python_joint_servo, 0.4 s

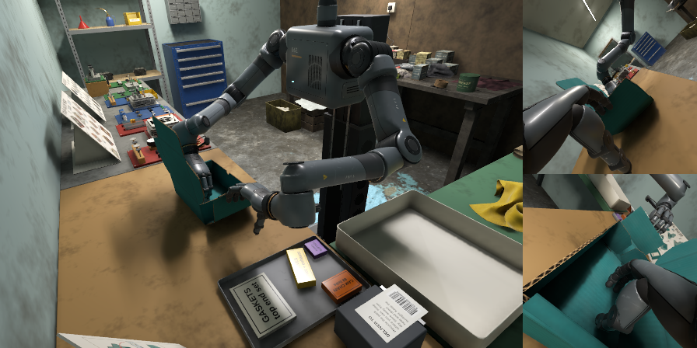R joints 34 32 -45 90 72 -61 -60, 559 -31 20, 20 5 -98, -12 99 3, 52, tips 17 13 123, 27 81 125, 6 81 125, -16 81 121. L joints 10 44 1 89 111 -82 -88, 524 269 110, 23 -50 -84, 0 86 -51, 87, tips 17 13 122, 28 -90 125, 6 -91 124, -17 -93 121. Torso joints 692. Base. Camera 797 857 597, -42 -76 -50, -86 50 -5
right.servo_j([0.601, 0.551, -0.778, 1.569, 1.253, -1.062, -1.054])
right.gripper.move(0.052)
right.move_thumb(0.017, 0.013, 0.123)
right.move_index(0.027, 0.081, 0.125)
right.move_middle(0.006, 0.081, 0.125)
right.move_ring(-0.016, 0.081, 0.121)
left.servo_j([0.182, 0.771, 0.019, 1.554, 1.934, -1.429, -1.532])
left.gripper.move(0.087)
left.move_thumb(0.017, 0.013, 0.122)
left.move_index(0.028, -0.090, 0.125)
left.move_middle(0.006, -0.091, 0.124)
left.move_ring(-0.017, -0.093, 0.121)
torso.move(0.692)
base.move(0.000, 0.000, 0.000)

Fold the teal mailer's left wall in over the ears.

right.servo_j([0.606, 0.531, -0.812, 1.531, 1.215, -1.052, -1.047])
right.gripper.move(0.059)
right.move_thumb(0.017, 0.012, 0.123)
right.move_index(0.028, 0.094, 0.125)
right.move_middle(0.006, 0.080, 0.125)
right.move_ring(-0.015, 0.081, 0.121)
left.servo_j([0.219, 0.647, -0.035, 1.474, 1.984, -1.413, -1.648])
left.gripper.move(0.067)
left.move_thumb(0.017, -0.005, 0.124)
left.move_index(0.028, -0.086, 0.124)
left.move_middle(0.006, -0.087, 0.124)
left.move_ring(-0.017, -0.088, 0.121)
